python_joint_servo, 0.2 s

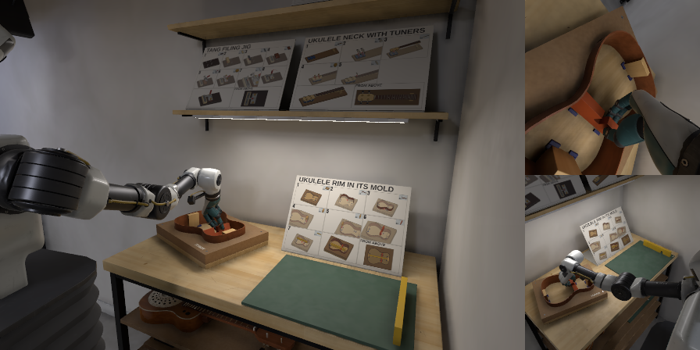R joints 63 -7 34 2 -72 -66, 696 -176 944, 16 -46 -87, 46 81 -35, 12, tips 16 32 125, 23 59 126, 6 59 125, -11 43 56, -22 42 51. Torso joints 394. Base. Camera -377 -691 1414, 93 29 -21, 30 -95 0
arm.servo_j([1.102, -0.114, 0.591, 0.028, -1.254, -1.150])
arm.gripper.move(0.012)
arm.move_thumb(0.016, 0.032, 0.125)
arm.move_index(0.023, 0.059, 0.126)
arm.move_middle(0.006, 0.059, 0.125)
arm.move_ring(-0.011, 0.043, 0.056)
arm.move_little(-0.022, 0.042, 0.051)
torso.move(0.394)
base.move(0.000, 0.000, 0.000)

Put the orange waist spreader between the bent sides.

arm.servo_j([1.008, -0.072, 0.788, 0.158, -1.296, -1.171])
arm.gripper.move(0.000)
arm.move_thumb(0.017, 0.042, 0.122)
arm.move_index(0.022, 0.053, 0.124)
arm.move_middle(0.006, 0.055, 0.124)
arm.move_ring(-0.010, 0.043, 0.056)
arm.move_little(-0.022, 0.042, 0.052)
base.move(0.000, 0.000, -0.001)
